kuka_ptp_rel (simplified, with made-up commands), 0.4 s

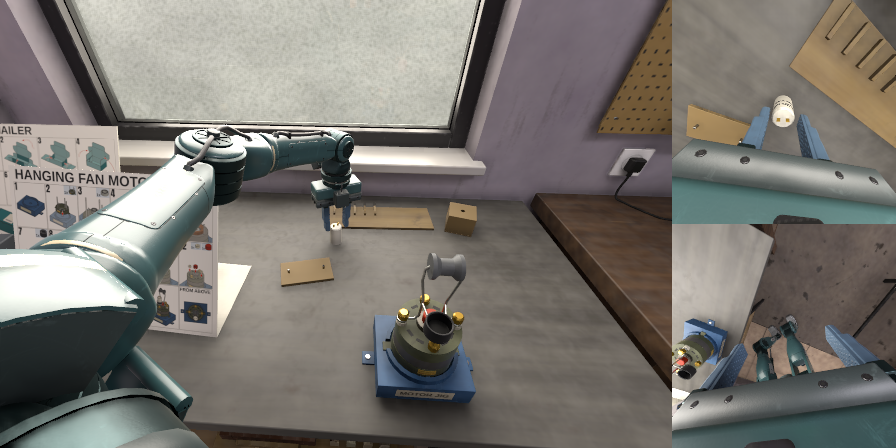R joints 108 65 -83 122 -71 105 -98, 351 -261 284, 1 0 -100, -37 -93 0, 110. L joints 87 35 -106 42 102 -76 -120, 606 382 60, 0 0 -100, 81 -59 0, 39. Torso joints 435. Base. Camera 102 48 526, 66 44 -61, 55 -83 0

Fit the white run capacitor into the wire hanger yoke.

R: PTP_REL {A1 -0.01, A2 -0.05, A3 -0.01, A4 -0.05, A5 -0.02, A6 0.00, A7 0.00}
L: PTP_REL {A1 -1.27, A2 -0.55, A3 0.33, A4 -1.13, A5 -0.13, A6 0.80, A7 -0.51}
